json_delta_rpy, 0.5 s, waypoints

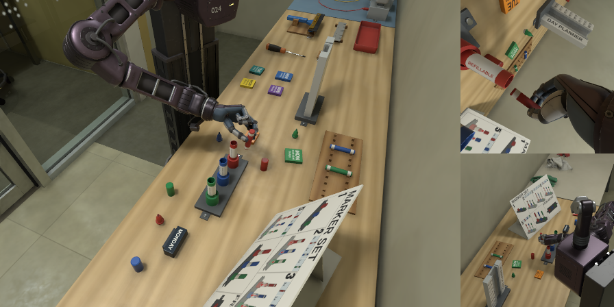R 457 -199 160, 96 -11 -26, 11 99 0, 11, tips 13 28 104, 20 51 106, 5 51 105, -9 36 47, -18 35 43. Base. Camera 841 -624 695, -50 47 -73, 67 75 2

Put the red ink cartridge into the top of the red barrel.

{"arm": {"position": {"x": -53.5, "y": -10.4, "z": 8.8}, "rotation": {"roll": -1.1, "pitch": -11.8, "yaw": -0.6}, "grip": 0.00, "thumb": {"thumb_x": 1.5, "thumb_y": 12.0, "thumb_z": -4.0}, "index": {"index_x": -1.0, "index_y": -6.2, "index_z": -2.0}, "middle": {"middle_x": -0.3, "middle_y": -5.1, "middle_z": -1.9}, "ring": {"ring_x": -0.3, "ring_y": -0.6, "ring_z": 0.5}, "little": {"little_x": 0.4, "little_y": 0.0, "little_z": 0.1}}, "base": {"forward": 0.2, "left": -0.1, "turn_left": 0.0}}
